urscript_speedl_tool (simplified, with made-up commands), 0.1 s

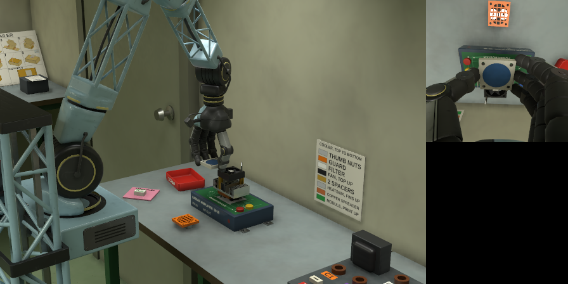R 0 707 1945, 0 100 1, -57 0 82, 56, tips 0 -41 176, 30 38 178, 0 38 178, -30 38 178. Camera 896, 0 32 95, 100 0 0

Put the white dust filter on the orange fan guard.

speedl(in_tool([0.188, -0.002, 0.181, 0.00, 0.00, 0.00]), a=5)
rq_move(187)
set_thumb([0.000, 0.000, 0.000])
set_index([0.000, 0.000, 0.000])
set_middle([0.000, 0.000, 0.000])
set_ring([0.000, 0.000, 0.000])
